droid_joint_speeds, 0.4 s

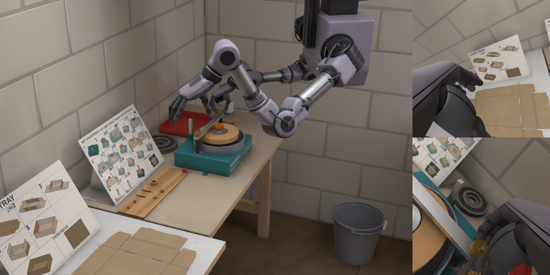R joints -22 39 122 13 -63 39, 385 -418 187, 0 1 -100, 97 -26 0, 22, tips 14 27 124, 22 64 125, 5 64 124, -12 42 56, -28 39 51. L joints 54 27 97 28 -112 3, 592 424 527, 0 0 -100, -100 0 0, 96, tips 15 12 123, 26 -105 124, 5 -106 125, -16 -106 122, -40 -102 103. Torso joints 663. Base. Camera 725 1995 1202, -10 -90 -43, -99 12 -1

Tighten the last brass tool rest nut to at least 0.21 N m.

[0.64, -0.95, -0.40, -1.36, -1.12, 1.14, 0.93, 0.001, 0.010, -0.004, 0.000, -0.006, 0.000, 0.000, -0.003, -0.001, 0.000, 0.000, 0.000, -0.001, 0.003, -0.002, -0.01, 0.00, 0.01, 0.00, 0.00, 0.00, 0.00, 0.000, 0.000, 0.000, 0.000, 0.000, 0.000, 0.000, 0.000, 0.000, 0.000, 0.000, 0.000, 0.000, 0.000, 0.000, 0.000, 0.000, 0.000, 0.000]
